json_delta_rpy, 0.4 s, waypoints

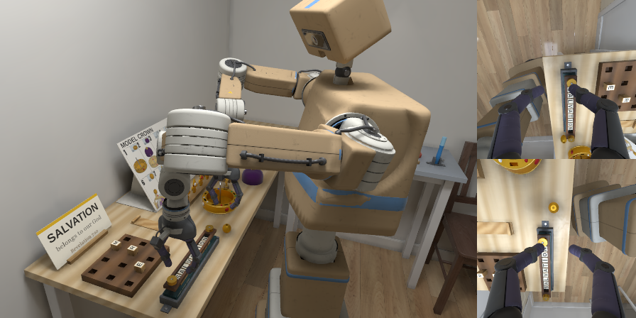R 303 -57 162, 1 0 -100, -96 27 -1, 40, tips 0 -28 146, 0 28 147. L 375 233 162, 0 0 -100, 96 -27 0, 40, tips 0 29 146, 0 -28 146. Base. Camera 199 814 725, 7 -91 -42, -99 -9 4

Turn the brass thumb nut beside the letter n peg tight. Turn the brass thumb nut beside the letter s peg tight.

{"right": {"position": {"x": 0.0, "y": -0.4, "z": 0.1}, "rotation": {"roll": -0.2, "pitch": 0.7, "yaw": 0.9}, "grip": 0.32, "thumb": {"thumb_x": 0.0, "thumb_y": -0.7, "thumb_z": 0.2}, "index": {"index_x": 0.0, "index_y": 0.3, "index_z": -0.1}}, "left": {"position": {"x": -0.4, "y": 1.7, "z": 0.4}, "rotation": {"roll": 0.1, "pitch": 0.3, "yaw": 1.0}, "index": {"index_x": 0.0, "index_y": -0.1, "index_z": -0.1}}, "base": {"forward": 0.2, "left": 0.3, "turn_left": 0.0}}
